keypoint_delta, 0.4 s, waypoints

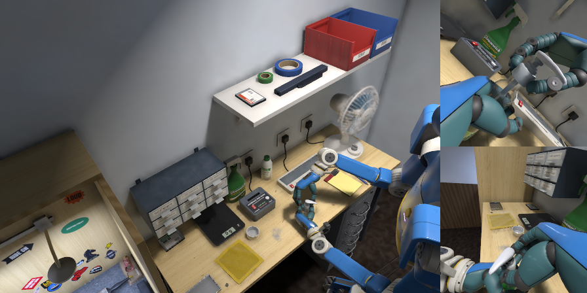R 271 1098 832, 3 83 -56, -100 1 -5, 21, tips 16 29 124, 21 65 125, 5 65 124. L 295 1164 885, 42 3 91, 90 -8 -42, 0, tips 13 -42 122, 19 -35 76, 5 -33 74. Base. Camera 1975, -6 66 75, 100 9 0

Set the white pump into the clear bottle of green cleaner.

R499503499488502501516502503t503521493i498484495m499494498 L500500501500501500500501500t500492498i500501494m501500496
